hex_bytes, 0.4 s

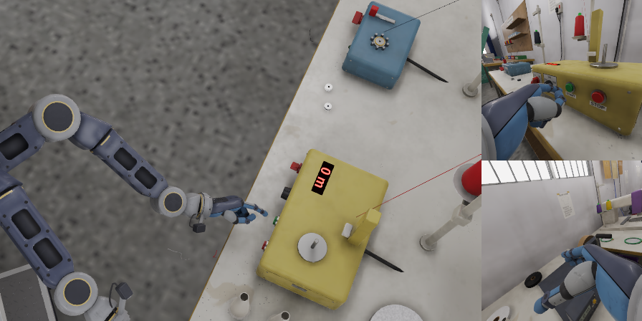R -10 1187 138, 94 34 4, 6 -4 -100, 81, tips 13 -10 103, 18 89 104, 3 90 105, -11 90 102. L 143 1490 483, 60 64 -48, -73 20 -65, 0, tips 28 -65 80, 24 -93 102, 4 -34 54, -8 -32 49. Camera 1543, 8 91 40, 100 -9 0

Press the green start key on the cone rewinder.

80080080080080080000080080080080080080080080080080080080088678D8CC800800800FFF800800800800800800800800800800800800
